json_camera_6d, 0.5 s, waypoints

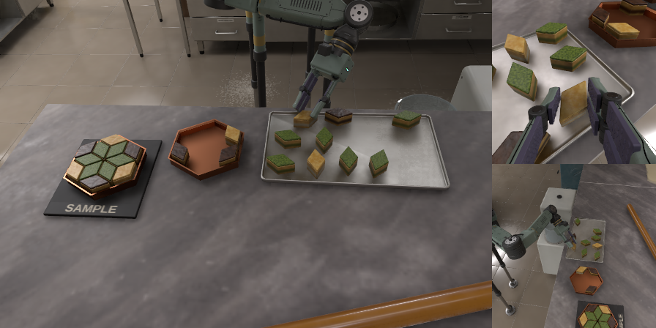R 154 -139 993, -48 88 6, -75 -44 50, 34. Camera 1541, -7 -69 -72
{"arm": {"position": [0.154, -0.139, 0.993], "rotation": [-0.465, -0.197, -0.863, -0.745, -0.439, 0.502], "gripper": 0.034}}

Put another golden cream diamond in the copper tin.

{"arm": {"position": [0.138, -0.147, 0.973], "rotation": [-0.465, -0.196, -0.863, -0.745, -0.439, 0.502], "gripper": 0.030}}
